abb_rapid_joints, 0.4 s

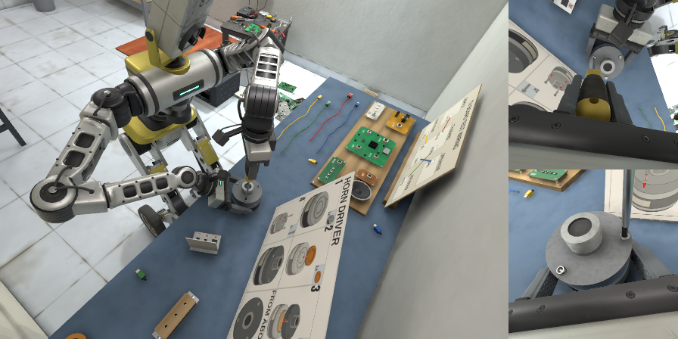R joints 83 56 -101 129 -150 31 56, 439 -52 805, 56 66 -50, 76 -65 -1, 92. L joints 127 -13 -114 45 -42 95 107, 466 -81 991, -1 0 -100, -81 59 0, 33. Torso joints 238. Base. Camera 749 -440 1538, -39 51 -77, 71 69 10
T_ROB_R: MoveAbsJ [83.5,55.8,-101.4,129.3,-150.3,30.6,56.2], vmax, fine, tool0;
T_ROB_R: g_MoveTo 92.4;
T_ROB_L: MoveAbsJ [127.0,-12.9,-113.9,45.3,-42.3,95.5,106.7], vmax, fine, tool0;
T_ROB_L: g_MoveTo 32.7;
Set_torso [238.0];
Set_base [0.0,0.0,0.0];

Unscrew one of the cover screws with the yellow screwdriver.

T_ROB_R: MoveAbsJ [83.4,55.7,-101.4,129.1,-150.4,30.6,56.2], vmax, fine, tool0;
T_ROB_R: g_MoveTo 88.2;
T_ROB_L: MoveAbsJ [129.6,-13.8,-119.8,45.5,-36.0,93.8,151.9], vmax, fine, tool0;
T_ROB_L: g_MoveTo 17.6;
